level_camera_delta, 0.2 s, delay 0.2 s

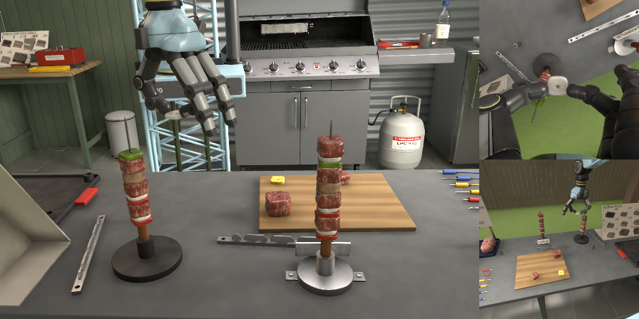R -121 193 694, 1 100 0, 83 -1 -55, 26, tips 0 -28 158, 30 95 176, 0 21 160, -30 96 176. Base. Camera 1278, -2 38 92, 100 5 0

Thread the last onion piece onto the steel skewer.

R426472466500526500485t500505498i500501500m500493497r500500499 B500500500
